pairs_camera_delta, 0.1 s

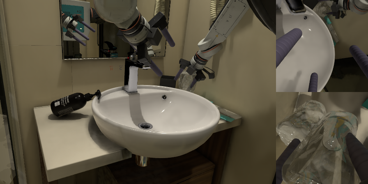R 237 -50 1046, -28 60 74, 32 79 -52, 79. L 62 -110 643, 47 35 81, 74 -66 -14, 102. Camera 361, 6 -95 -31

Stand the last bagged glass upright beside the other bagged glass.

R: position x=-3 y=+31 z=+10 rotation rx=+0.1 ry=-0.1 rz=+0.1 grip=-9 | L: position x=+0 y=+0 z=+0
